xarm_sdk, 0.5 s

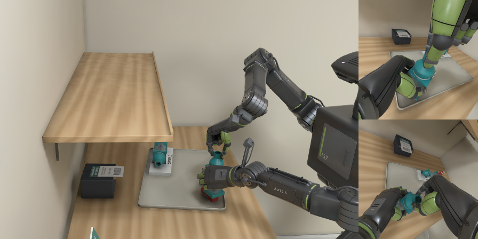R 499 -98 1006, 0 0 -100, 63 -77 0, 10, tips 16 28 125, 15 62 126, 7 44 65, -10 41 58, -21 41 52. L 498 -100 918, -30 -71 -63, -91 41 -3, 40, tips 15 -18 124, 22 -72 126, 3 -74 125, -12 -71 122, -28 -68 109. Base. Camera 1017 972 1597, -31 -87 -37, -95 32 4
right.set_servo_cartesian([498.8, -97.7, 1005.8, -179.8, 0.0, 39.2])
right.set_gripper_position(86)
right.move_thumb(15.5, 28.1, 124.5)
right.move_index(15.3, 61.9, 125.7)
right.move_middle(6.6, 43.8, 64.5)
right.move_ring(-9.6, 40.9, 57.8)
right.move_little(-21.2, 40.6, 52.5)
left.set_servo_cartesian([497.5, -99.9, 917.7, -177.0, -50.7, -116.5])
left.set_gripper_position(353)
left.move_thumb(14.7, -18.0, 124.3)
left.move_index(21.7, -72.0, 125.5)
left.move_middle(3.2, -73.8, 124.8)
left.move_ring(-12.3, -70.5, 121.7)
left.move_little(-27.7, -68.1, 109.2)
base.move(0.0, 0.0, 0.0)

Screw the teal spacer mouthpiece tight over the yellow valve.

right.set_servo_cartesian([499.5, -98.2, 1004.7, -179.8, 0.1, -13.4])
right.set_gripper_position(0)
right.move_thumb(17.5, 45.7, 118.9)
right.move_index(18.6, 44.1, 119.3)
right.move_middle(6.6, 44.8, 63.0)
right.move_ring(-10.6, 42.0, 56.5)
right.move_little(-21.2, 41.5, 51.4)
left.set_servo_cartesian([498.3, -99.2, 915.6, -177.1, -50.6, -116.3])
left.set_gripper_position(225)
left.move_thumb(16.6, -68.0, 103.3)
left.move_index(19.9, -43.9, 115.5)
left.move_middle(5.2, -53.8, 117.8)
left.move_ring(-11.7, -64.8, 120.5)
left.move_little(-27.5, -68.2, 109.2)
base.move(-0.1, -0.2, 0.0)
